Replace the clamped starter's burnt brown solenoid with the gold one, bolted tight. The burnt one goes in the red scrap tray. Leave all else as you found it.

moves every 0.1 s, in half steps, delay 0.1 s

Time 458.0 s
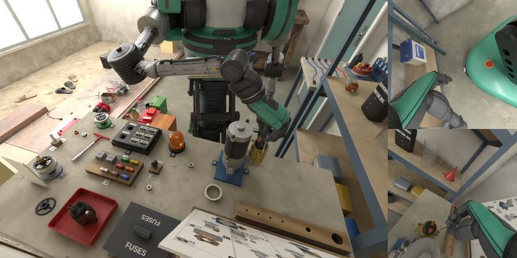C544 R554588337507600501590494457000t515541625i525554626m506551625r490541559l478541554e454559381 L608738448497588547494453588096t515512623i521394624m504394625r487393622l472396602e608606476

hold
hold
hold
R494502505501500504500
R488506507502500509500
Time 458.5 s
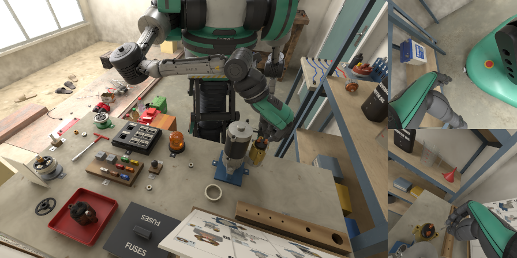C544 R554588337506600501590496457000t515541625i525554626m506551625r490541559l478541554e455559381 L608738448497588547494453588096t515512623i521394624m504394625r487393622l472396602e608606476

R489506506
R494506505
R497506502501500502500
hold
hold
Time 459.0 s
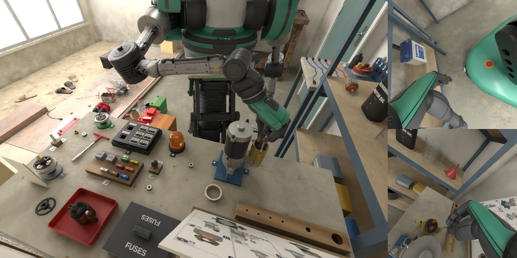C544 R552590337502600502590499457000t515541625i525554626m506551625r490541559l478541554e454559381 L608738448497588547494453588096t515512623i521394624m504394625r487393622l472396602e608606476

hold
R501498502
R503500500
R503502500
R501506502
R500506500
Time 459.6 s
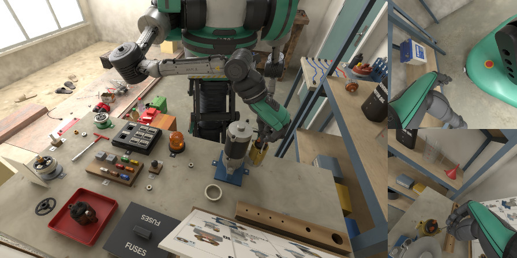C544 R553590338502600502590499457000t515541625i525554626m506551625r490541559l478541554e455559381 L608738448497588547494453588096t515512623i521394624m504394625r487393622l472396602e608606476

R500506500
R500508500
R500508500
R500506500
hold
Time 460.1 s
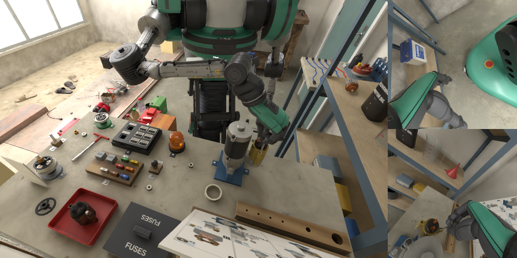C544 R553592338502600502590499457000t515541625i525554626m506551625r490541559l478541554e455560381 L608738448497588547494453588096t515512623i521394624m504394625r487393622l472396602e608606476

hold
hold
R500508500
R500516500
R498524501
R500526500
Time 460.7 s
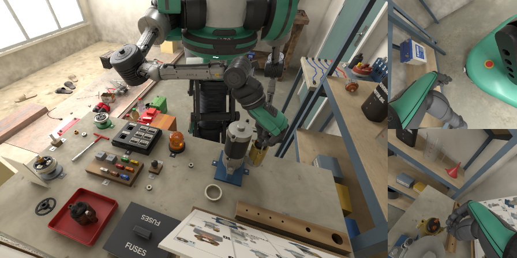C544 R553595338502600502590499457000t515541625i525554626m506551625r490541559l478541554e454561382 L608738448497588547494453588096t515512623i521394624m504394625r487393622l472396602e608606476

R500530500
R500530500
R500526500
R500518500
hold
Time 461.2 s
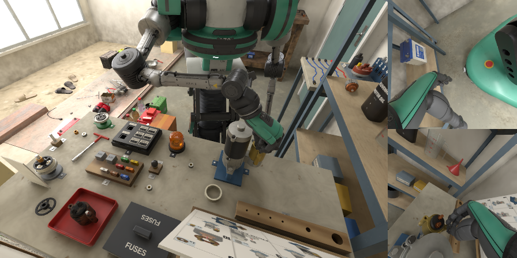C544 R553602338502600502590499457000t515541625i525554626m506551625r490541559l478541554e454564383 L608738448497588547494453588096t515512623i521394624m504394625r487393622l472396602e608606476

hold
R500500500
hold
Rt501504498m500499500r500500501l501499501
Rt500501498i499498499m500502500r500500502l501499502
Rt500496500i499503500m500507501r500499504l500499504
Rt500492500i500506500m500510501r500499505l500499504
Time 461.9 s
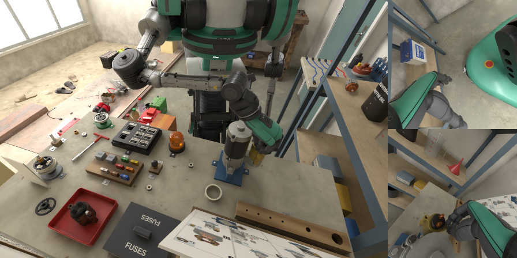C544 R553603338502600502590499457000t515540624i525555626m506551624r490541561l479540555e454564383 L608738448497588547494453588096t515512623i521394624m504394625r487393622l472396602e608606476

Ri499506500m500510501r500499505l500499504
Rr500500502l500500502
Rm500502500r500500501
hold
hold
hold
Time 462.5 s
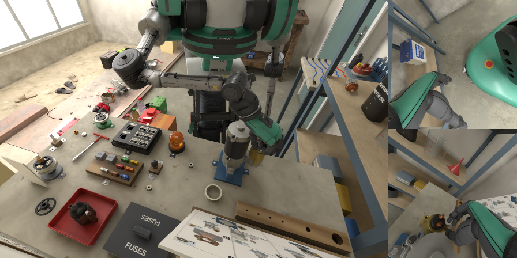C544 R553603338502600502590499457014t515532624i524562626m506562625r490540566l478539559e454564383 L608738448497588547494453588096t515512623i521394624m504394625r487393622l472396602e608606476

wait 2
R500488500
R498474501
R498454501
R493440498500502500500
R474434492500508500500e479466496
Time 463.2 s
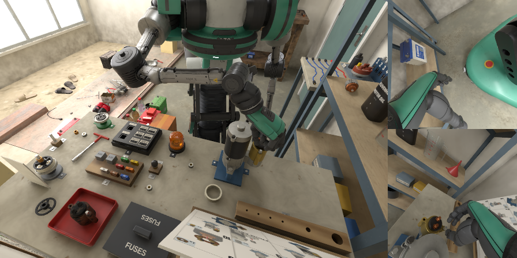C544 R552594337502600502590499457014t515532624i524562626m506562625r490540566l478539559e454561382 L608738448497588547494453588096t515512623i521394624m504394625r487393622l472396602e608606476

R446440485500516500500
R413462475500526500500
R390484468501534502500
R381498465501536502500
R379500463500536500500
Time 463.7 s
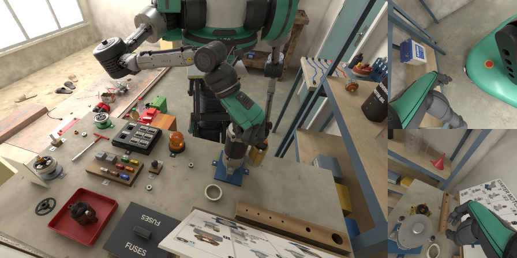C544 R529585331502600501577499436014t515532624i524562626m506562625r490540566l478539559e438556387 L608738448497588547494453588096t515512623i521394624m504394625r487393622l472396602e608606477

R379500463501538502500
R379500463501538502500e441484542
R379500463500538503500e447480540
R378500465500538503500
R378500465501538502500
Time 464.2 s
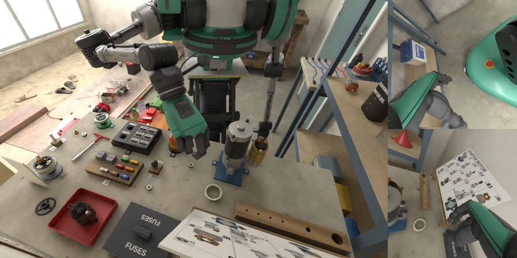C544 R496586321502600501550500413014t515532624i524562626m506562625r490540566l478539559e423553399 L608738448497588547494453588096t515512623i521394624m504394625r487393622l472396602e608606476

R379498463500538500500
R379500463498536501500
R378500465500536503500
R379500463500538503500
R381502465500538503500e486488515
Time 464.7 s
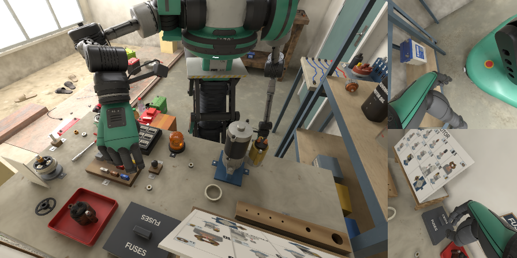C544 R463585311501600500517500401014t515532624i524562626m506562625r490540566l478539559e416551407 L608738448497588547494453588096t515512623i521394624m504394625r487393622l472396602e608606476

R383506465501536502500e492488509
R390514468500534500500
R409540473498526501500
R430570480500516503500
R451598485
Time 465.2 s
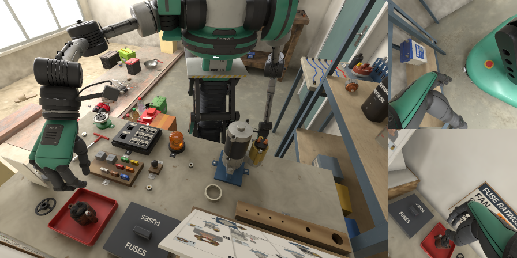C544 R437594303501600500490500400014t515532624i524562626m506562625r490540566l478539559e415552409 L608738448497588547494453588096t515512623i521394624m504394625r487393622l472396602e608606476

R463614488498502501500
R469622489
R471614492
R482572496
R494526499
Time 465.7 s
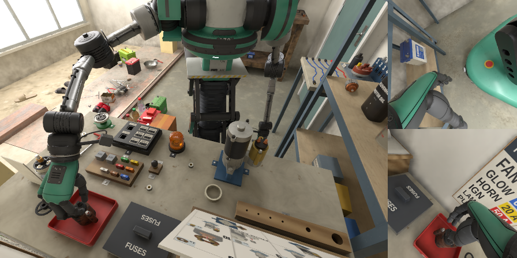C544 R428622300501600500489500401014t515532624i524562626m506562625r490540566l478539559e418560408 L608738448497588547494453588096t515512623i521394624m504394625r487393622l472396602e608606476

hold
hold
hold
hold
R502518499
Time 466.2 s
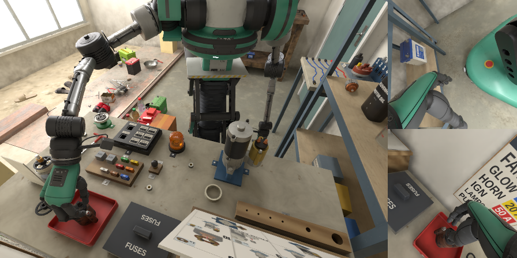C544 R428622300500600500489500401014t515532624i524562626m506562625r490540566l478539559e418560408 L608738448497588547494453588096t515512623i521394624m504394625r487393622l472396602e608606476

R501532502500498500500
R501532502e505504496
R500520500
R500514500
R500514500
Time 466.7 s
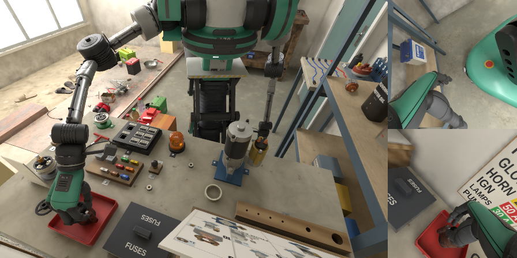C544 R429629300500600500490500400014t515532624i524562626m506562625r490540566l478539559e419562407 L608738448497588547494453588096t515512623i521394624m504394625r487393622l472396602e608606476

R500508500
hold
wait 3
R500500500t500503500i500496500m500497500
Rt500505500i500494500m500495500
Ri500494500m500495500
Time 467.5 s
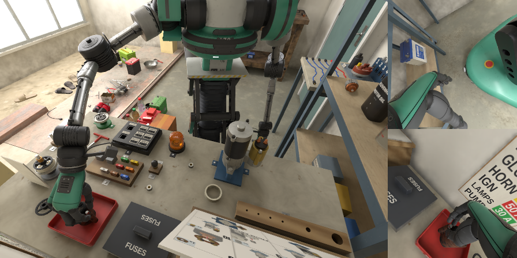C544 R429630300500600500490500400011t515534624i524560626m506560625r490540566l478539559e419562407 L608738448497588547494453588096t515512623i521394624m504394625r487393622l472396602e608606476

Rt500504500i500493500m500495500
Rt500504500i500494499m500500499
Rt500504500i500495499m500500499
Rt500503499m500497499
Rt501505498i499497499m500495499r500500497l501500498
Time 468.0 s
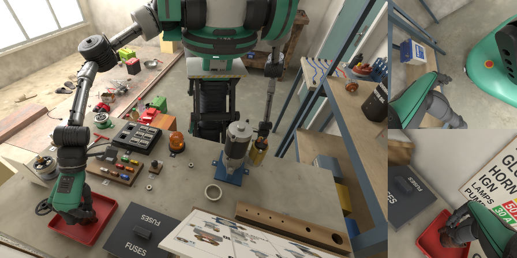C544 R429630300500600500490500400001t515538625i524552626m507557625r490540566l478539559e419562407 L608738448497588547494453588096t515512623i521394624m504394625r487393622l472396602e608606476

hold
Rr500500497l501500497
Rr500500497
Rt500504499l500500498
Rr499501498l500501498
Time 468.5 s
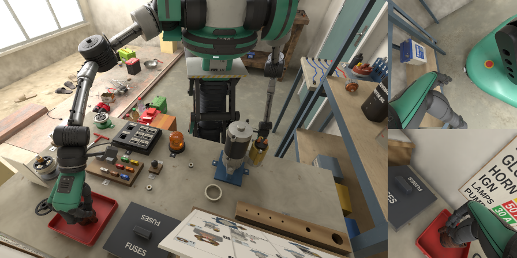C544 R429630300500600500490500400000t515538624i524551625m507555625r491540562l479539556e419562407 L608738448497588547494453588096t515512623i521394624m504394625r487393622l472396602e608606476

hold
hold
hold
R500492500
R500482500
R500468500
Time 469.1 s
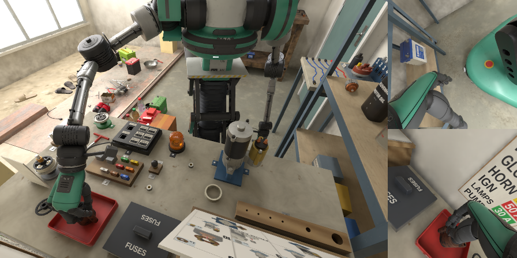C544 R429628300500600500490500400000t515538624i524551625m507555625r490541560l479541555e419562407 L608738448497588547494453588096t515512623i521394624m504394625r487393622l472396602e608606476

R500460500
R500454500
R500450500
R500440500
R500430500
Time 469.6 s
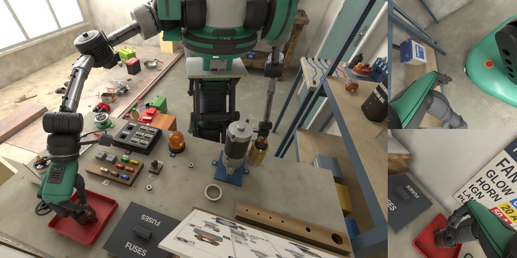C544 R429616300500600499490500401000t515538624i524551625m507555625r490541560l479541555e416558408 L608738448497588547494453588096t515512623i521394624m504394625r487393622l472396602e608606476

R504416502
R508400504
R519388508
R531378511e495462496
R535374513t499505498
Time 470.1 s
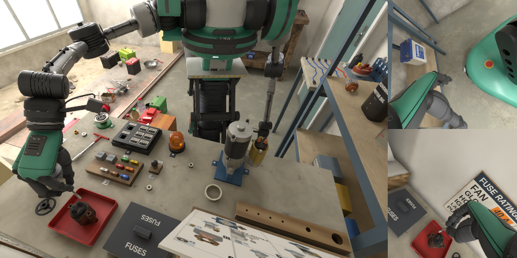C544 R433588302500600499490499400000t515538624i524551625m507555625r490541560l479541555e414550409 L608738448498588547494453588096t515512623i521394624m504394625r487393622l472396602e608606476

R539378515t499506498r500501499
R557402522502490499500m499497499l500500499
R576428530502480499500r500501498
R599464541500468500500l500500499
R616488547499458498500
